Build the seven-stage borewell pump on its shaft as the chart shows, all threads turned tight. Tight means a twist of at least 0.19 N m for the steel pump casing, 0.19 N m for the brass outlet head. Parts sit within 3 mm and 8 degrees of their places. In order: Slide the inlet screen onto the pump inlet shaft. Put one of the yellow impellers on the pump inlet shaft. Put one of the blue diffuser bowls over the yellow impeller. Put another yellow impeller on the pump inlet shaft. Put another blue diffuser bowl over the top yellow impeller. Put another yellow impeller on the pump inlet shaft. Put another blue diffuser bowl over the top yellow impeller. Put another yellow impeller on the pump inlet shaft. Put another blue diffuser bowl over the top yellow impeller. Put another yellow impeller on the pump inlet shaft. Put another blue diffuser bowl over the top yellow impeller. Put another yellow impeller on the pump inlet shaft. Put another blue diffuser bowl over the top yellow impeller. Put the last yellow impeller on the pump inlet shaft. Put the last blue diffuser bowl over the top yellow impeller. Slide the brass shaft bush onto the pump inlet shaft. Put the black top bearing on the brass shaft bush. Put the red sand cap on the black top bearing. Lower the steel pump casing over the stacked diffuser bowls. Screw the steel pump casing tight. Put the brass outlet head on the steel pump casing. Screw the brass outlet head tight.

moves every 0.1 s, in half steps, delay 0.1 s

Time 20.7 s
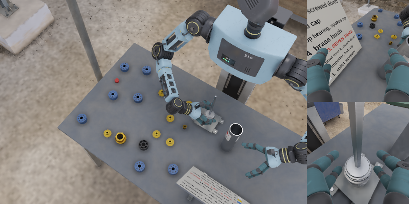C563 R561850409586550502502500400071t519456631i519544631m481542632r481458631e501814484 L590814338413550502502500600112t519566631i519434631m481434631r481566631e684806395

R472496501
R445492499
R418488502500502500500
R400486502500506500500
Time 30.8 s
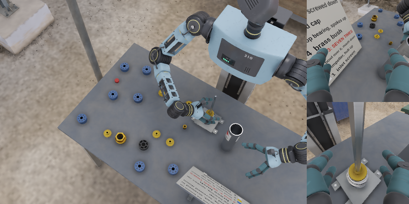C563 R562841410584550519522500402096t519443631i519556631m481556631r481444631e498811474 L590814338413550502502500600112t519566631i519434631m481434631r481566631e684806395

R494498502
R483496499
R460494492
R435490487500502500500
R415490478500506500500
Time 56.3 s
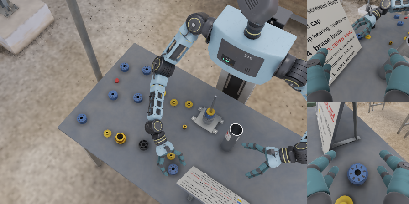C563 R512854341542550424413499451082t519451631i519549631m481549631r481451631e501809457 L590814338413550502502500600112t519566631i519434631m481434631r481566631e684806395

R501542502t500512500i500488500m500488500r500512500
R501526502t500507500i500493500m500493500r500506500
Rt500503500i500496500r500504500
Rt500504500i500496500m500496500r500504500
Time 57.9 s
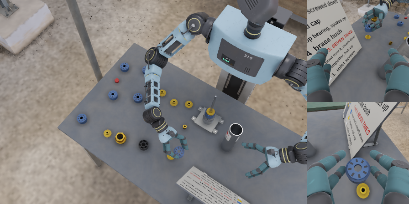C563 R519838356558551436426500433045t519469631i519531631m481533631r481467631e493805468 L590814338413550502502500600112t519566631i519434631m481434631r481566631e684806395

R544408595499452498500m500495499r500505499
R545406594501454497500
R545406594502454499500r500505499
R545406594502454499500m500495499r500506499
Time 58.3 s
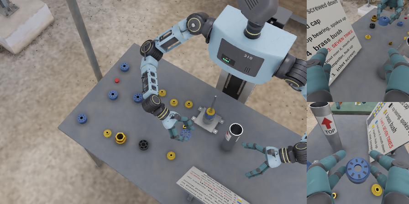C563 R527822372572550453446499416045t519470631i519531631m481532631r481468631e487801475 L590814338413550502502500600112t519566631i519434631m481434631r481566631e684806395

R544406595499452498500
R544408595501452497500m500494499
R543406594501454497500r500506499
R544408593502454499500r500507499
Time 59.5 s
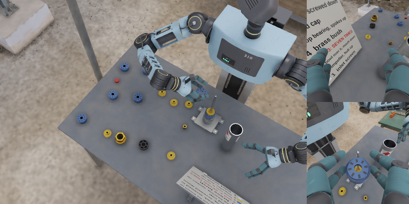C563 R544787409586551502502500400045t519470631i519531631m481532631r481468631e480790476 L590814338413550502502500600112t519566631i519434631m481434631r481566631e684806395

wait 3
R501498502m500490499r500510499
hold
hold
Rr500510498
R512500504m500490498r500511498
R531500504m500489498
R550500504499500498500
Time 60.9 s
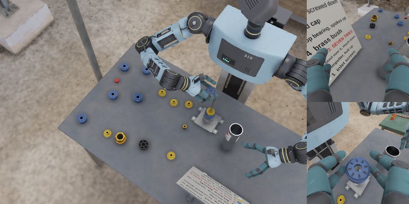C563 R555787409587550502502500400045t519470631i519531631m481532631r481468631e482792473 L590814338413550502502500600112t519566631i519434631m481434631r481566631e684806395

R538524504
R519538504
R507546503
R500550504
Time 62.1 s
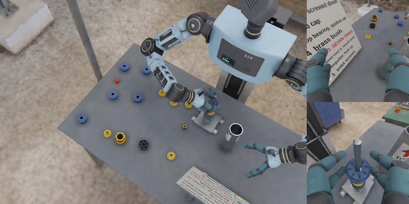C563 R562818409587549502502500400045t519470631i519531631m481532631r481469631e488802479 L590814338413550502502500600112t519566631i519434631m481434631r481566631e684806395

R499586503
R501572502m500486497
R500552504m500485497r500514497
R500530504
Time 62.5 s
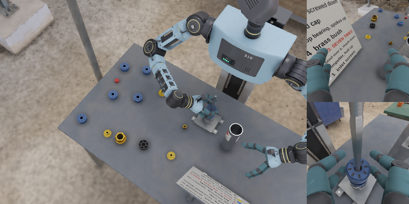C563 R562832409587549502502500400045t519470631i519531631m481532631r481469631e491805481 L590814338413550502502500600112t519566631i519434631m481434631r481566631e684806395

R499514503
Rr500515497
hold
hold
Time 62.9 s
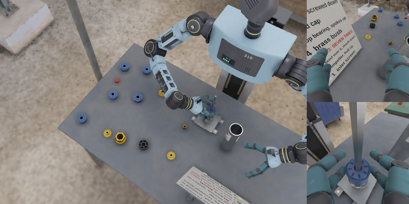C563 R562835410587550502502500400045t519470631i519531631m481531631r481469631e492806482 L590814338413550502502500600112t519566631i519434631m481434631r481566631e684806395

Rt500489500i500510500m500496499r500504499
Rm500498499r500502499
Rt500491500m500499499r500500499
Rm500501499r500499499
Rm500502500r500498500
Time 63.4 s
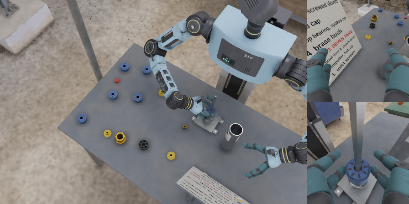C563 R562835410587550502502500400062t519460631i519539631m481533631r481467631e492806482 L590814338413550502502500600112t519566631i519434631m481434631r481566631e684806395

Rm500503500r500497500
Ri500501500m500505500r500495500
Rm500506500r500494500
Rm500506501
Rr500496501
R497498502
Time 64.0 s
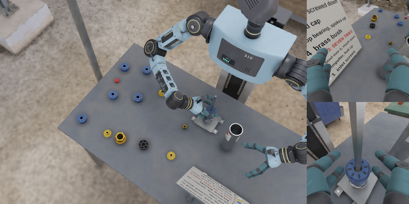C563 R562835410587550502502500400065t519459631i519541631m481539631r481461631e492806482 L590814338413550502502500600112t519566631i519434631m481434631r481566631e684806395

R491498501m500501500
R472494501
R443490500
R418488493500502500500
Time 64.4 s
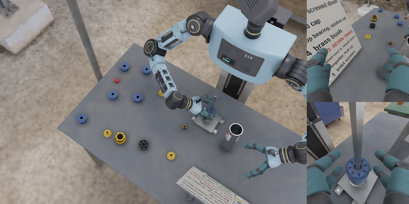C563 R560835409587550502502500400065t519459631i519541631m481541631r481459632e491806482 L590814338413550502502500600112t519566631i519434631m481434631r481566631e684806395

R403488481500508500500
R401490459500518500500
R405494432500528500500
R412500409500536500500e492490469
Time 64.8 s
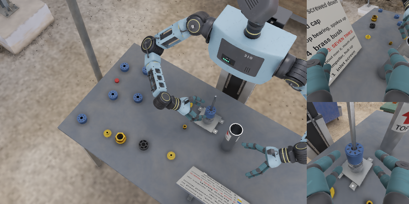C563 R545833406587550498498500400065t519459631i519541631m481541631r481459632e488802483 L590814338413550502502500600112t519566631i519434631m481434631r481566631e684806395

R417506399498542501500e499496461
R419516395499544503500e504500457
R421526396499544503500e509506454
R422536398498542501500
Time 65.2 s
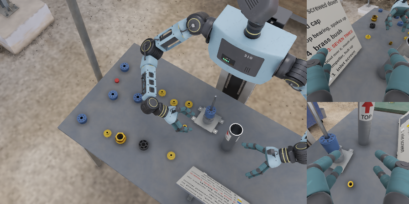C563 R529834389584549479476500403065t519459631i519541631m481541631r481459632e488801477 L590814338413550502502500600112t519566631i519434631m481434631r481566631e684806395

R425548400498542501500
R430556404498540501500
R437562412501538502500
R454562427499530503500
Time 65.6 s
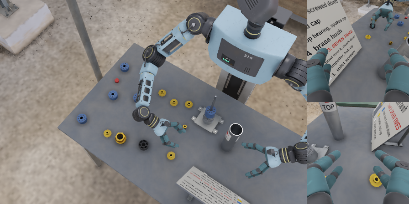C563 R517840373578549462456500410065t519459631i519541631m481541631r481459632e491803467 L590814338413550502502500600112t519566631i519434631m481434631r481566631e684806395

R478560450499522503500
R496546472
R503528489
hold
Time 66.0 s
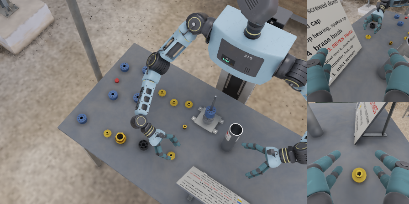C563 R510850361571549450442500418065t519459631i519541631m481541631r481459632e495805459 L590814338413550502502500600112t519566631i519434631m481434631r481566631e684806395

hold
hold
R501500502
R501508502t500512500i500488500m500488500r500511500
R501522502
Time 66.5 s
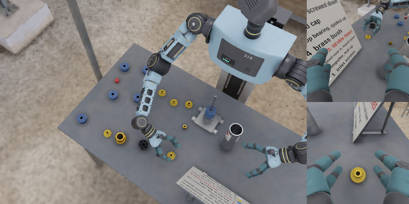C563 R510853360570550449441500419065t519459631i519541631m481541631r481459632e496805458 L590814338413550502502500600112t519566631i519434631m481434631r481566631e684806395

R501532502t500512500i500488500m500489500r500511500
R503536501t500512500i500488500m500488500r500512500
R503532501t500512500i500488500m500487500r500513500
R501526502t500513500i500487500m500487500r500513500
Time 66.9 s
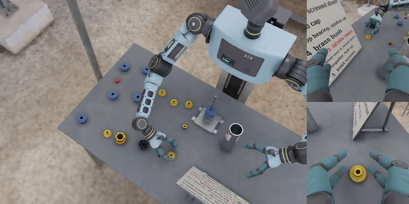C563 R510857360570550449441500419039t519473631i519528631m481529631r481470632e498806456 L590814338413550502502500600112t519566631i519434631m481434631r481566631e684806395

R501518502t500506500i500494500m500494500r500507500
Rt500504500i500494500m500494500r500507500
Rt500503499i500495498m500495498r500505498
R499500503t500503499r500505498
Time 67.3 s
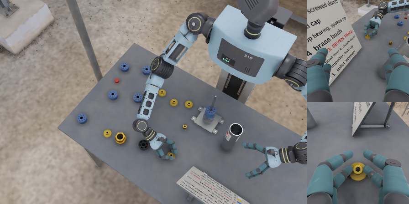C563 R510861360570550449441500419018t519484631i519518631m481518631r481481632e500806454 L590814338413550502502500600112t519566631i519434631m481434631r481566631e684806395

Rt500501500i500498500m500497500r500504499
R499502503m500497500
Rm500496500r500505499
R501504502r500506499
R501500502m500495500r500507499
R501490502m500495499r500507498
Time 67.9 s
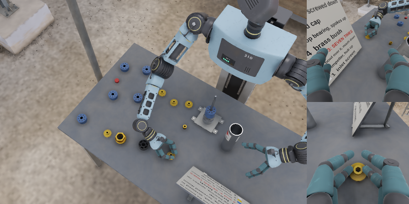C563 R510861360570550448441499419012t519486631i519514631m481517631r481482632e500806454 L590814338413550502502500600112t519566631i519434631m481434631r481566631e684806395

R501476502r500508498
R501458502m500494498r500508497
R506442513500494500500r500507498e474488526
R516430530500486500500m500494498r500507497e466484533
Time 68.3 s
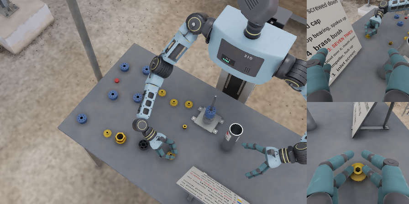C563 R510858359570550449441500419012t519486631i519514631m481516632r481484632e498806456 L590815338413550502502500600112t519566631i519434631m481434631r481566631e684806395

R527418547500480500500
R538412561502476499500m500493498r500508497
R545408571502476499500
R547406574499478498500
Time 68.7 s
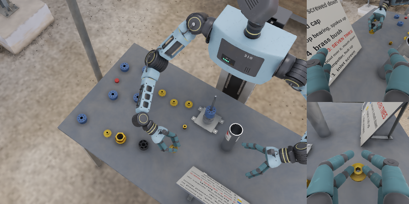C563 R514845366574551456449500414012t519486631i519514631m481516632r481485631e492803464 L590814338413550502502500600112t519566631i519434631m481434631r481566631e684806395

R548404576499478498500m500492497
R548404576499480498500
R550404575501480497500m500491497
R550406575501482497500m500491497r500508498
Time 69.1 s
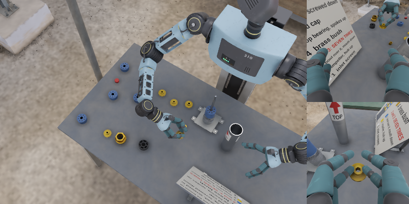C563 R523829379579551465459499409012t519486631i519514631m481516632r481485631e487800474 L590814338413550502502500600112t519566631i519434631m481434631r481566631e684806395

R548406576501480497500m500491496r500509497
R548404576499480498500
R547404574499480498500m500491496e479466530
R547406574499482498500m500490496
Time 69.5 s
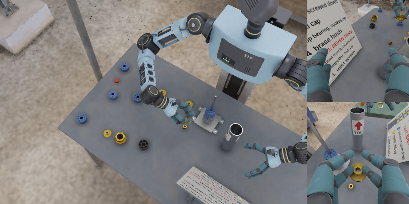C563 R530815390582551472468500405012t519486631i519514631m481516632r481484631e483795482 L590814338413550502502500600112t519566631i519434631m481434631r481566631e684806395

R547406574502482499500
R547406574502482499500r500510497
R542416566501484497500
R534432554501486497500
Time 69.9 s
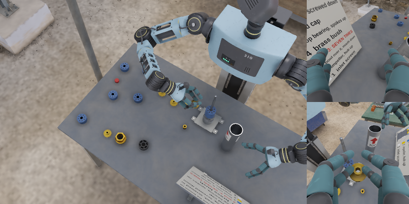C563 R538799403584551480477500403012t519486631i519514631m481516631r481484631e480789487 L590814338413550502502500600112t519566631i519434631m481434631r481566631e684806395

R523454537499490498500m500489497
R513474520r500511496
hold
Rm500489496
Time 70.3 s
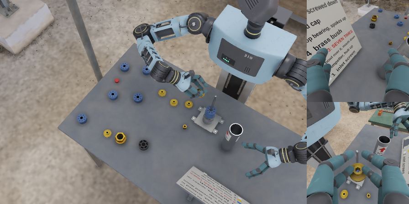C563 R544787412585551487485500401012t519486631i519514631m481516631r481484632e479786488 L590814338413550502502500600112t519566631i519434631m481434631r481566631e684806395

hold
Rm500488496
R512500500
R529500498r500512495
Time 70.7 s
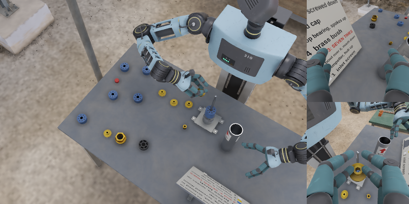C563 R544787412585550487485500401012t519486631i519514631m481516632r481484632e479786488 L590814338413550502502500600112t519566631i519434631m481434631r481566631e684806395

R549500495500502500500m500488495
R561500495502504499500
R565500494r500512495
R567500493499504498500m500487495
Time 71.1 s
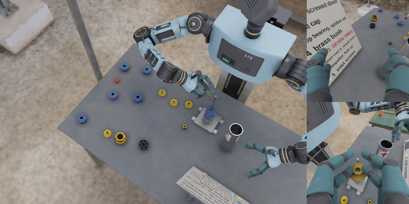C563 R552787410585550486484500401012t519486631i519514631m481516631r481484631e479788485 L590814338413550502502500600112t519566631i519434631m481434631r481566631e684806395

R556504495499504498500r500513495
R540514496
R522522501500502500500
R510526501
